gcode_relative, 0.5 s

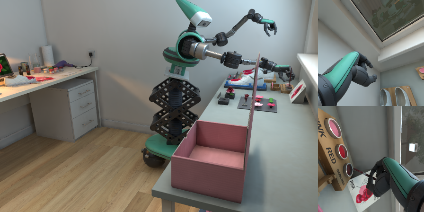R 752 -223 85, 33 -67 -66, 93 12 35, 0, tips 18 35 106, 19 53 108, 7 44 67, -10 42 60, -21 41 54. L 699 126 365, 35 0 -94, -94 1 -35, 13, tips 15 -27 124, 15 -67 125, 6 -43 74, -10 -40 66, -21 -39 60. Base. Camera 51 -1978 519, -10 94 -34, 99 10 -2

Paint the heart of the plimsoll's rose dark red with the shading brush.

T1 G91 G1 X-0.5 Y0.3 Z-10.1 A0.2 B-0.7 C0.0 S0.0
T2 G91 G1 X0.0 Y0.0 Z0.0 A0.0 B0.0 C0.0 S13.7
